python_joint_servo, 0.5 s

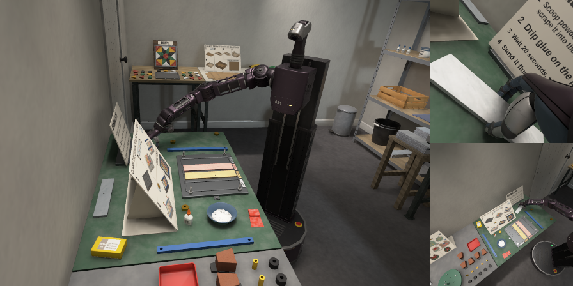R joints 48 58 -62 50 61 -36 30, 540 -529 19, 0 0 -100, 87 -50 -1, 44, tips 13 10 105, 21 67 105, 6 67 105, -8 34 51, -18 33 46. Torso joints 693. Base. Camera 1479 435 765, -76 -46 -46, -55 83 7
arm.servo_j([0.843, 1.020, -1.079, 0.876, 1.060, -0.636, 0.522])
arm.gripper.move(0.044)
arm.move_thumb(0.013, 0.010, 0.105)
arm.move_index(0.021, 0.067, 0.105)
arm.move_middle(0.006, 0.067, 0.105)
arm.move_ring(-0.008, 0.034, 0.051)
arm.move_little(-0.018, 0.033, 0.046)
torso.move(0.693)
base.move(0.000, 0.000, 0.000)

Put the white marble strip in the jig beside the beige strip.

arm.servo_j([0.907, 1.170, -1.042, 1.214, 1.100, -0.802, 0.456])
arm.gripper.move(0.029)
arm.move_thumb(0.016, 0.044, 0.095)
arm.move_index(0.019, 0.049, 0.101)
arm.move_middle(0.005, 0.050, 0.100)
arm.move_ring(-0.008, 0.033, 0.048)
arm.move_little(-0.017, 0.033, 0.044)
